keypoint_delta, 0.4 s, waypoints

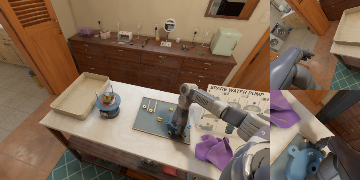R 269 671 390, 1 98 21, -25 20 -95, 87, tips 15 -4 124, 24 98 126, 6 98 125, -10 40 66, -21 39 60. L -490 338 187, 0 100 0, 53 1 -85, 96, tips 15 12 123, 21 -106 124, 4 -106 125, -13 -107 122, -28 -104 102. Base. Head -12 45. Camera 744, 1 70 71, 100 -1 0

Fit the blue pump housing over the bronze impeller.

R494502500502497506513501495t500499500i499500499m500500500r500500500l500500500 L500500500499500501499500501 B500500500
